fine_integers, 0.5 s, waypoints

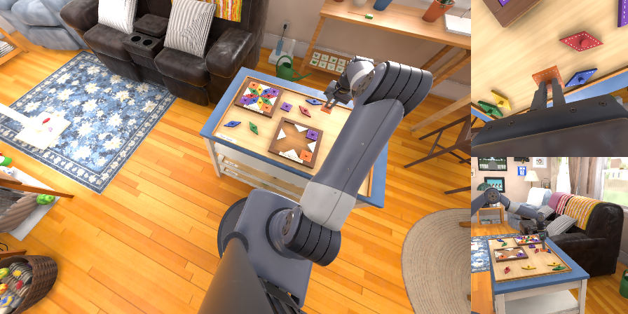R 700 -14 75, 14 -3 -99, 21 98 0, 13. Base. Head 25 66. Camera -4 178 693, 37 17 -91, 42 -91 0
69959,-1434,7535,3168,29859,-272,1285,0,0,0,4346,11518

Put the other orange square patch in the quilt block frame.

56460,10488,7487,1848,30038,-261,0,-1,-3,-2,4331,11496
